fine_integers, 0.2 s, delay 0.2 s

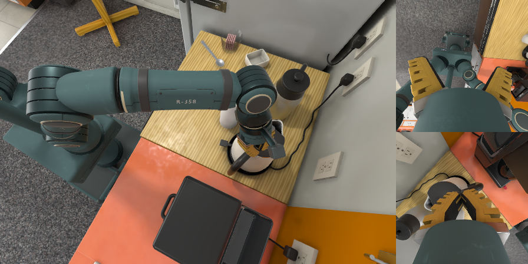R 259 -734 299, -17 -34 -93, -87 49 -2, 0. L 390 -53 505, 0 0 -100, 0 -100 0, 87. Camera 87 -686 814, 25 19 -95, 48 -87 -5
25876,-73373,29911,14123,-24241,3002,0,38979,-5324,50452,31413,0,8,8696

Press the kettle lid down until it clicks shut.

30389,-74922,28545,14065,-24201,2795,0,38977,-5320,50459,31417,1,0,8702
